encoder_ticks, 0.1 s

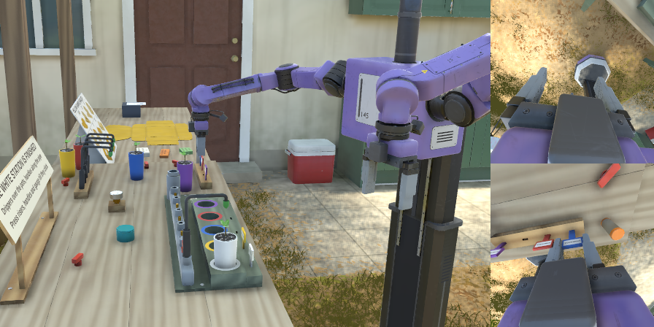R joints 137 96 30 72 -64 -91 27, 372 -682 84, 0 -1 -100, -35 -94 1, 39. L joints 161 47 8 105 -30 -80 41, 472 381 259, 0 0 -100, 0 -100 0, 94. Torso joints 834. Base. Camera 1264 1130 626, -50 -82 -28, -86 51 2
3612,3138,2387,2872,1325,1009,2350,39,3878,2588,2145,3241,1708,1137,2512,94,834,0,0,2048

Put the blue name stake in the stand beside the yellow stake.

3631,3173,2498,2904,1327,854,2425,34,3877,2588,2145,3241,1708,1137,2512,94,834,0,0,2048
